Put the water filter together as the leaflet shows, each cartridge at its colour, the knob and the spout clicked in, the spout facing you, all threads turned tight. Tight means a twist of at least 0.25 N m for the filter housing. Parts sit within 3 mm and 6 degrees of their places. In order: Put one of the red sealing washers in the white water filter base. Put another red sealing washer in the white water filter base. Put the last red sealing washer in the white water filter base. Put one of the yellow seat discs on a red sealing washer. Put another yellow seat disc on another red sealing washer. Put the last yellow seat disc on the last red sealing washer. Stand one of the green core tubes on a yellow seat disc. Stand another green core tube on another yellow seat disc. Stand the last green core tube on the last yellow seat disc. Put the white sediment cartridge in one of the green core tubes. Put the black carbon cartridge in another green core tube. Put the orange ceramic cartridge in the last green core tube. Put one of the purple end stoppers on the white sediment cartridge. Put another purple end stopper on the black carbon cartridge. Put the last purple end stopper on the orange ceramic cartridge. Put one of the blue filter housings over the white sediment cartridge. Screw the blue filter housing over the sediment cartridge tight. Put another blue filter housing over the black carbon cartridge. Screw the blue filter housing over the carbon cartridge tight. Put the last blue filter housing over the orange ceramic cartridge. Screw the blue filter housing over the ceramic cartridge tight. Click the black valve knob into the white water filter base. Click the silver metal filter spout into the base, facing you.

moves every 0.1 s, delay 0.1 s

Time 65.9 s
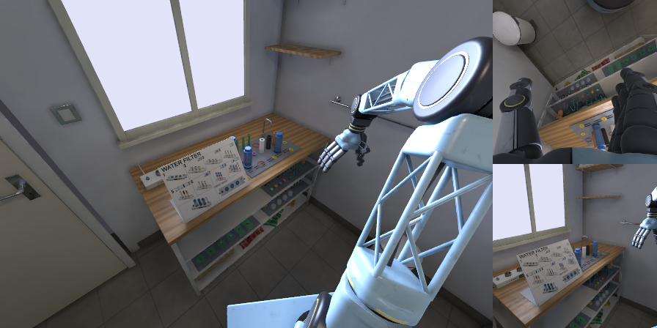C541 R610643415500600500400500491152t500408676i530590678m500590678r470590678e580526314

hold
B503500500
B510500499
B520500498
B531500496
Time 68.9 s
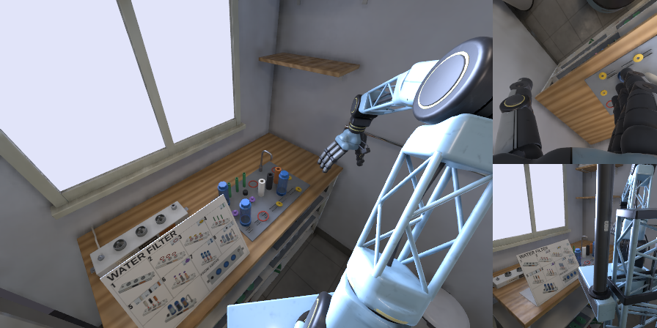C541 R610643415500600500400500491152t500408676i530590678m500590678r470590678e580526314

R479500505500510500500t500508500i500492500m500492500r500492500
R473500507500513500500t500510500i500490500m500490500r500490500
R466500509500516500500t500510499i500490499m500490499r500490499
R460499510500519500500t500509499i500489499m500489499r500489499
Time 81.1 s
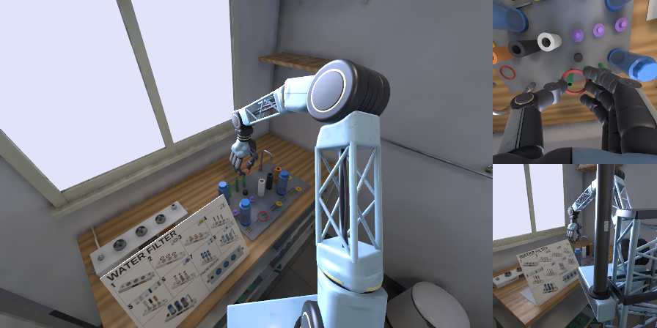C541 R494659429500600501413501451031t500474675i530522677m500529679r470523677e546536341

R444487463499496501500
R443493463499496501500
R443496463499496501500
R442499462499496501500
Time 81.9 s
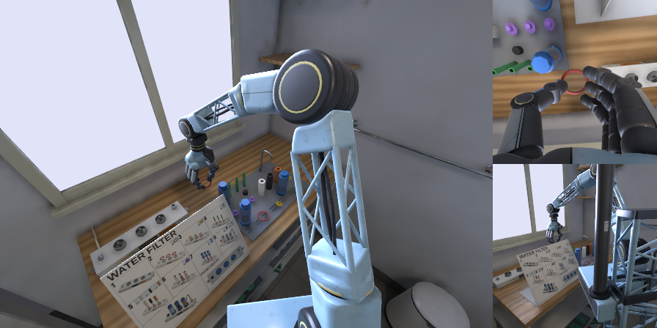C541 R448653399499600499419499442031t500474675i530522677m500529679r470523677e527532333

R442500462499495501500
R443501462499496501500e471509502
R443501462499496501500e470510502
R443503462500496501500e467512501
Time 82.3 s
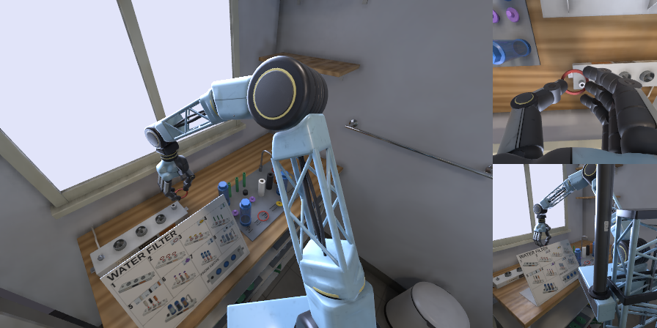C541 R424653384499600498423498437031t500474675i530522677m500529679r470523677e515535333

R443506462500496501500
R444511463500496501500
R445515464499496501500
R447522464499496501500
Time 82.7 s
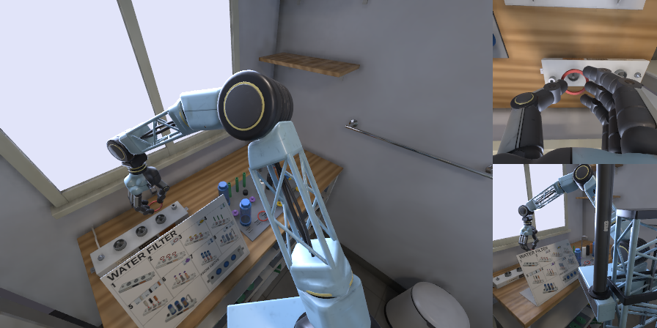C541 R398657367498600498427497432031t500474675i530522677m500529679r470523677e496543334

R448527465499496501500
R451533467500496501500
R454535470500496501500
R461536474500497501500
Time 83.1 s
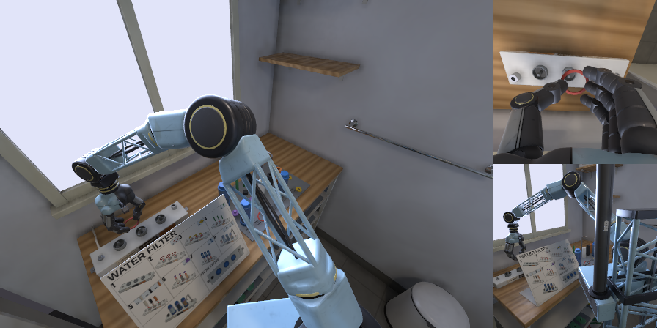C541 R379666355498600496430496429031t500474675i530522677m500529679r470523677e483551334

R469532480500498501500
R481524487
R490515493
R496506498
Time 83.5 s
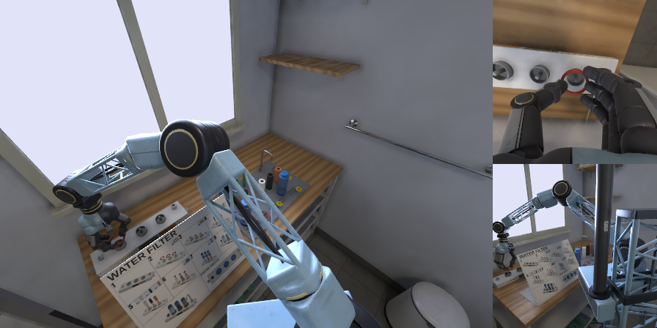C541 R366679347499600496433496426031t500474675i530522677m500529679r470523677e470562333

R499502500
hold
hold
hold
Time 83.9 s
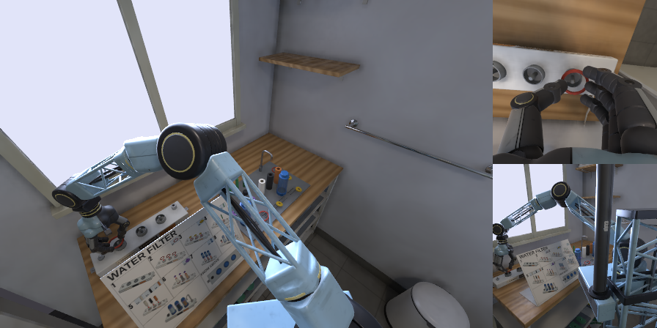C541 R364681346498600496433496426031t500474675i530522677m500529679r470523677e469563333

hold
hold
R501499500
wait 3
R499506502501499500500
R498512504502499500500
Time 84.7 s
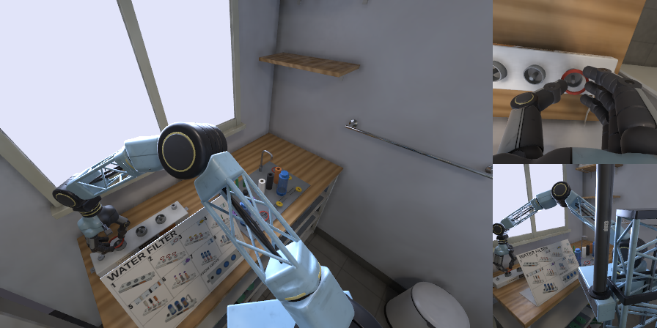C541 R364682347498600497433496426031t500474675i530522677m500529679r470523677e469563333

R498513504
R499508502501500500500
R500505501
R500506500
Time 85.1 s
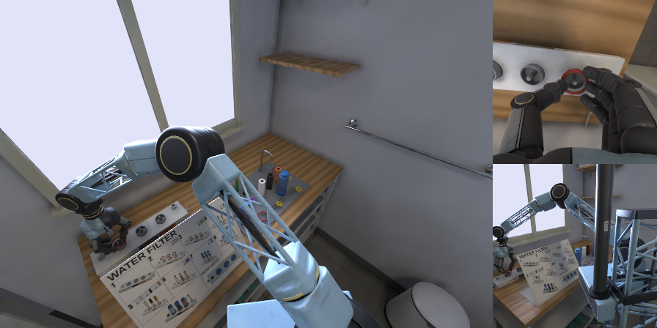C541 R364686348498600498433497426031t500474675i530522677m500529679r470523677e467565333

R500507500
R501505499
hold
hold
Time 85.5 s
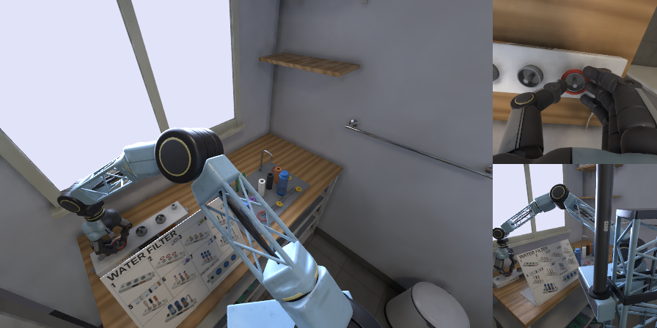C541 R364688348498600498433497426031t500474675i530522677m500529679r470523677e466566333

hold
Rt500504498i500501500m500494498r500501500
R500499500t500497500i500506501m500500499r500506501
R500498500t500489501i500513501m500506499r500512501
Rt500487501i500514501m500508500r500513501
R501498500t500488501m500508500
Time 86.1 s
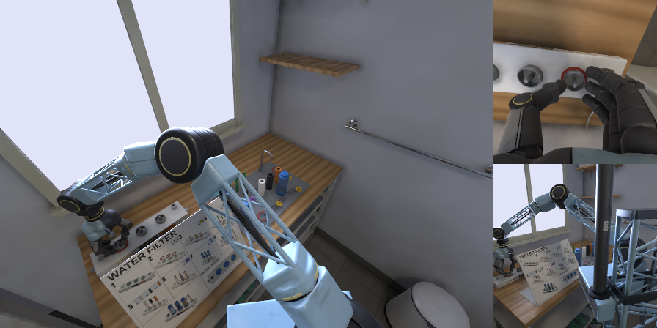C541 R364687348498600498433497426038t500470675i530530678m500531678r470530678e467566333

R501498501t500493500i500505500r500505500
R503495502
R507492505500499500500
R516486511500497500500
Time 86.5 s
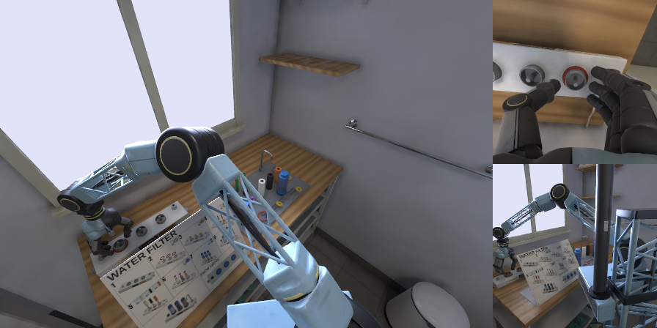C541 R365686348498600498434497425053t500461676i530537678m500537678r470537678e468564333

R527481519500495500500
R539477527500495500500
R548476533500496500500
R553476535
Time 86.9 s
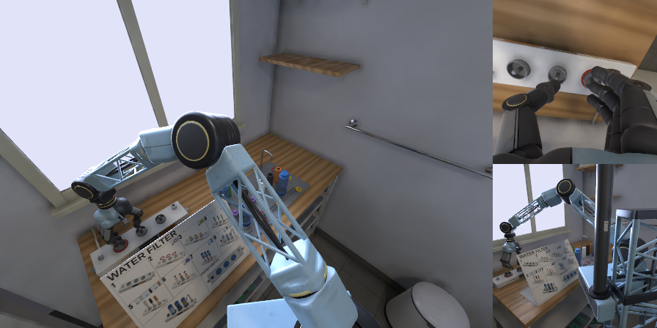C541 R377679356498600499438497422053t500461676i530537678m500537678r470537678e476558336

R556477535500502499500
R557480536500506499500
R557483538500509499500
R556485540499513499500
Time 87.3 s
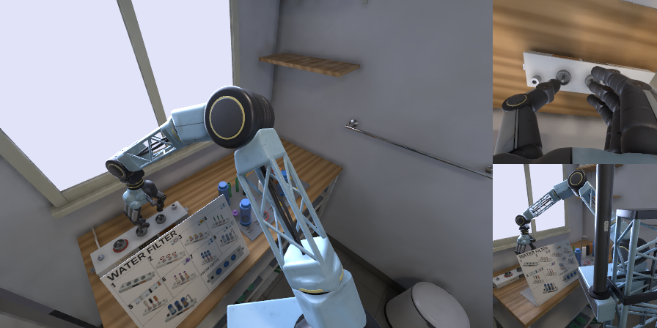C541 R399670370498600499435498424053t500461676i530537678m500537678r470537678e495547338

R556486540499517499500
R556487540500521500500
R555487540500524500500e533486497
R555486540500525499500e530488497
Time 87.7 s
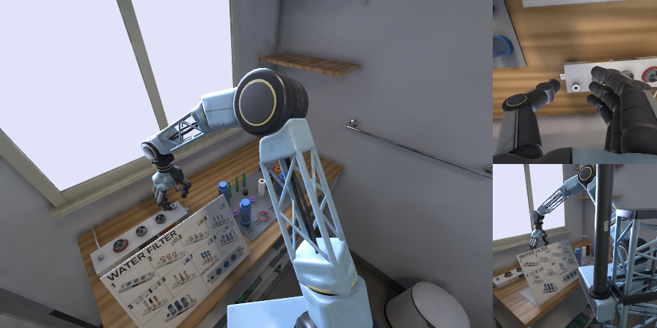C540 R425664388497600499415497447053t500461676i530537678m500537678r470537678e513538337

R555487541500525499500
R555486540500524499500
R556487540500522499500
R556488540500517499500
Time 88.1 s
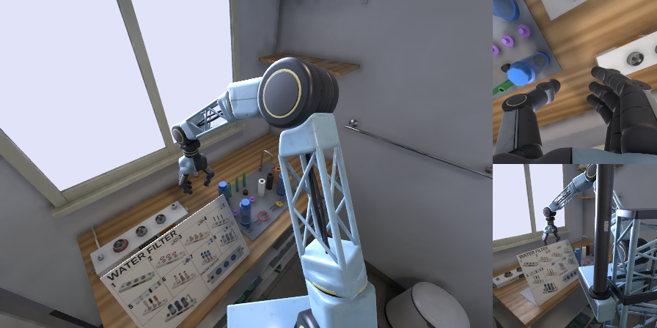C540 R445659402497600500403497474053t500461676i530537678m500537678r470537678e521535336

R557490540500513499500
R556491540500507500500
R556492541
R556493540500498500500
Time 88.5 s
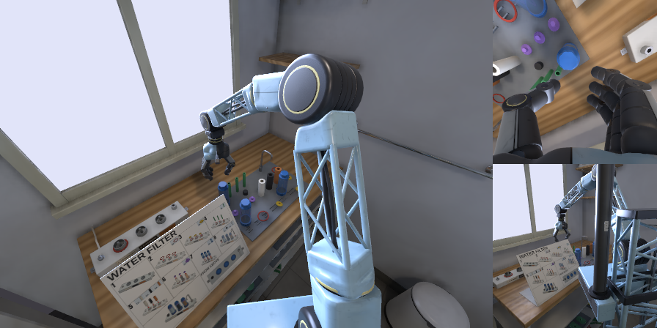C541 R468655418497600500401497490053t500461676i530537678m500537678r470537678e531534336

R557493540500495499500
R557494541500494499500
R557494541501495500500
R557494540501499500500
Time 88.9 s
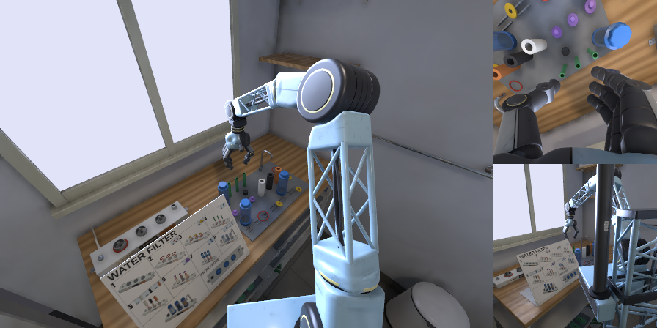C541 R494652436497600500402497483053t500461676i530537678m500537678r470537678e544538342

R557493540500505500500
R556493540500514499500
R556494540500522499500
R555495540500529499500
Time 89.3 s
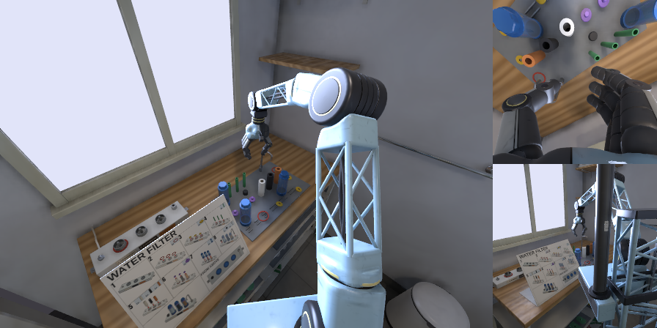C541 R518649452498600500400498500053t500461676i530537678m500537678r470537678e552543348

R555498540501532499500
R553506539501527499500
R549513535501519500500
R540525529
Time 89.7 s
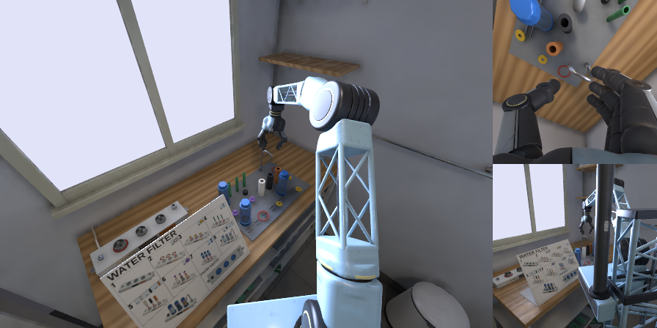C541 R539650468498600501407498536053t500461676i530537678m500537678r470537678e556553357

R529534521
R516542512
R507545505500499499500
R502548501
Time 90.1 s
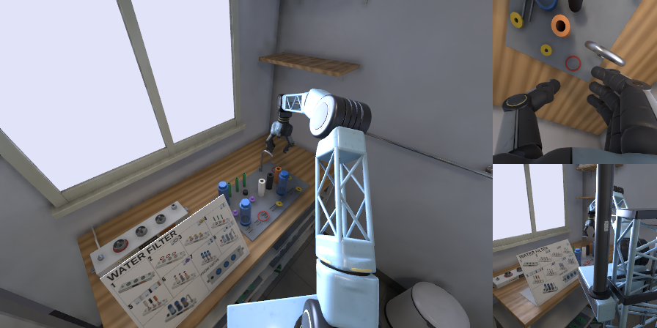C541 R548666474498600500408498538053t500461676i530537678m500537678r470537678e559563364

R499548500
R500544500
R500537500
R500526499
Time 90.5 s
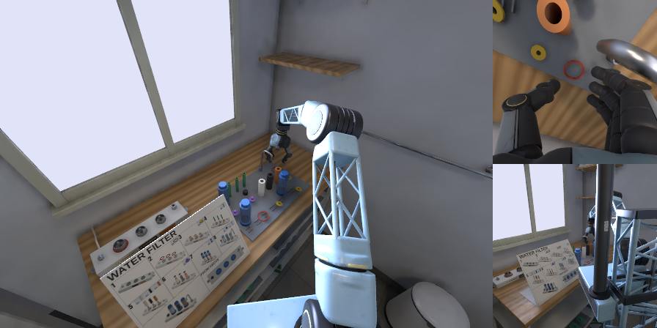C541 R548684474498600500407498538053t500461676i530537678m500537678r470537678e560570368

R499517499
R500508500501500500500
hold
R500499500
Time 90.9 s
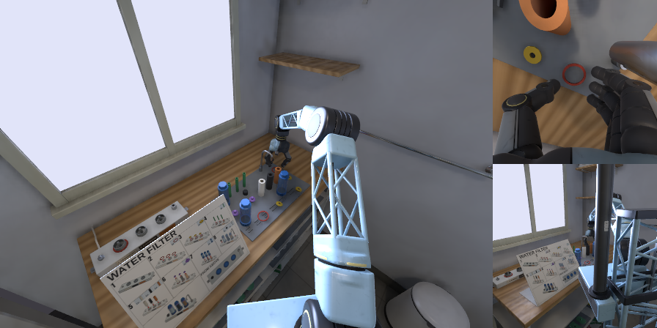C541 R548689474498600501407498538053t500461676i530537678m500537678r470537678e560572369

hold
hold
hold
R500505499
R500512499
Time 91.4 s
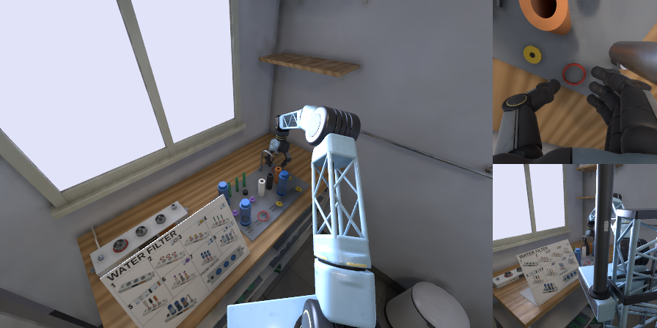C541 R548689474498600501407498538053t500461676i530537678m500537678r470537678e560571369

R500520499
R500523499
R500519499
R500511499
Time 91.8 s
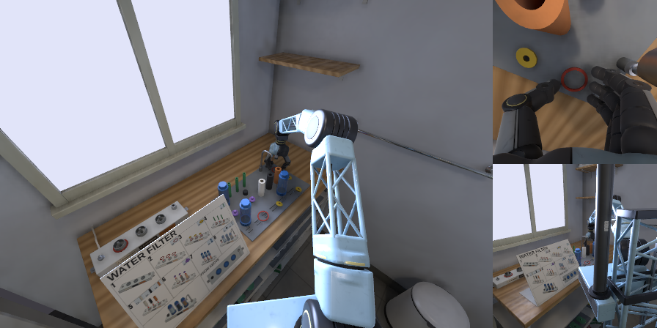C541 R548697473498600501407498538053t500461676i530537678m500537678r470537678e560574371

R500503500
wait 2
R500500500t500503500i500496500m500497500r500497500
Rt500506500i500493500m500493500r500493500
Rt500510500i500490500m500490500r500490500
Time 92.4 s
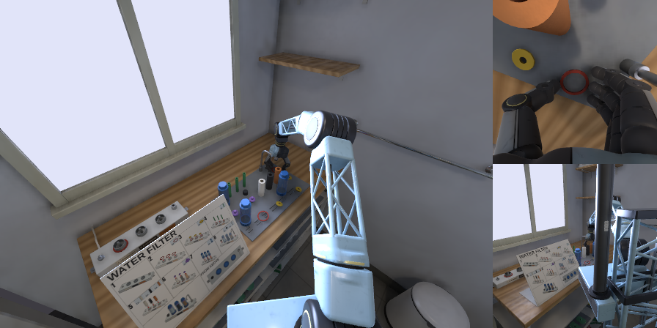C541 R548698473498600501407498538053t500461676i530537678m500537678r470536678e560576372

Rt500511500i500489500m500489500r500488500
Rt500511500i500494500m500490500r500495500
Rt500504500i500495500m500500499r500495500
Rt500499500i500499500m500499500r500499500
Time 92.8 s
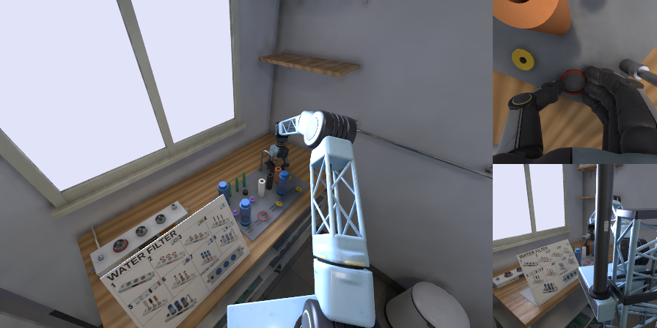C541 R548698474498600501407498538033t500471676i530526678m500527678r470525678e560576372

Rt500503499i500498500m500497499r500498500
Rt500506498i500497499m500494499r500497499
Rt500510497i500496498m500493498r500495498
R500499500
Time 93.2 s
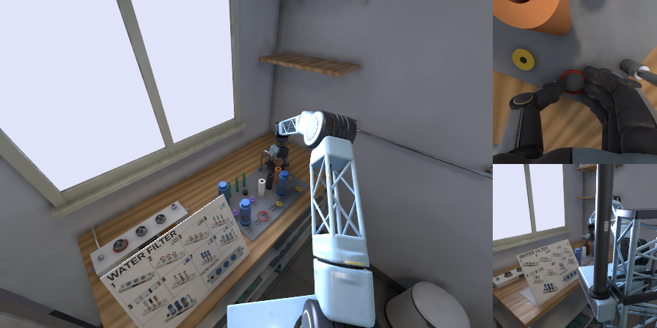C541 R548698473498600501407498538033t500472676i530523678m500528678r470523678e560576372

R500497500
R500490500i500499500r500499500
R500481500e504492495
R500476500
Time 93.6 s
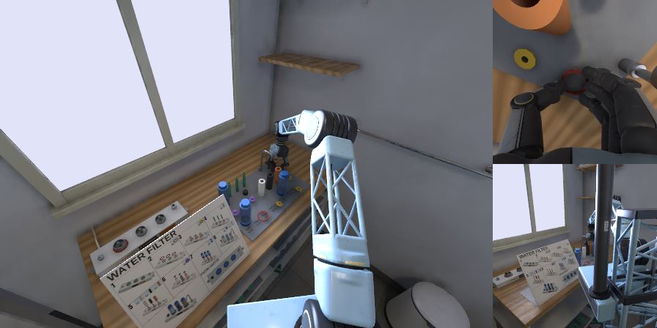C541 R548696473498600501407498538033t500474675i530520676m500530679r470519676e560575371

R500478500
R500485500
R500492500
hold
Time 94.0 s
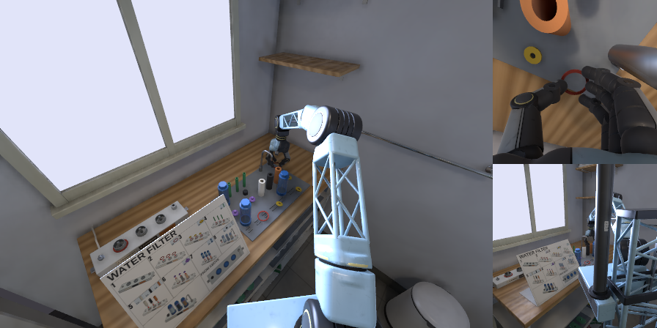C541 R548688474498600501407498538033t500474675i530520676m500530679r470519676e561571369

hold
hold
hold
R500495500
R500488500
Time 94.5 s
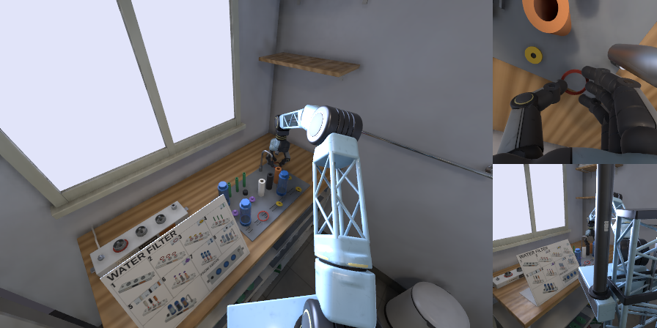C541 R548688473498600501407498538033t500474675i530520676m500530679r470519676e561571369

R500477500
R500468499
R500459499
R500453500
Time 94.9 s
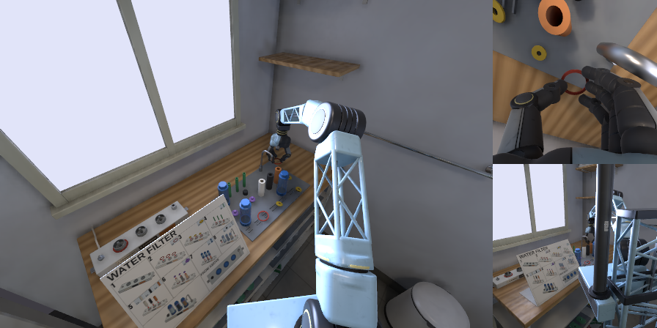C541 R548675473498600501407498538033t500474675i530520676m500530679r470519676e560565365

R500451500
R499452500
R494457495
R486463490499499500500
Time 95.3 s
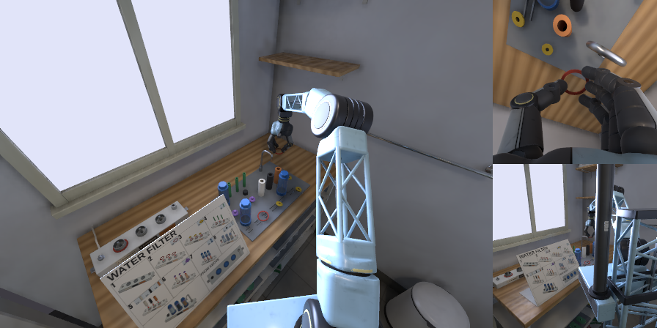C541 R548658473498600501407498538033t500474675i530520676m500530679r470519676e560560362

R473473482
R462483475500498500500
R451492468500498500500
R445497463
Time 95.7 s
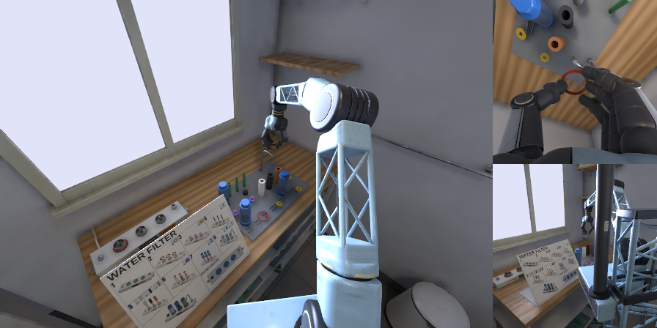C541 R536649465498600501407498536033t500474675i530520676m500530679r470519676e556552356

R442499461499498500500
R442499460
R443499460500498501500
R443500461500498501500
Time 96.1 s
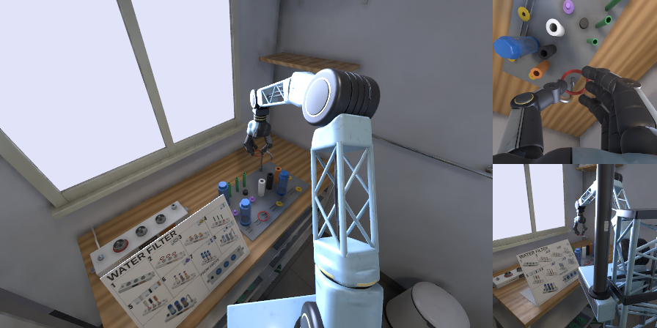C541 R509648448498600501406498533033t500474675i530520676m500530679r470519676e545540345

R442500461499497501500
R441500461499497500500
R442500461
R442499461500498500500
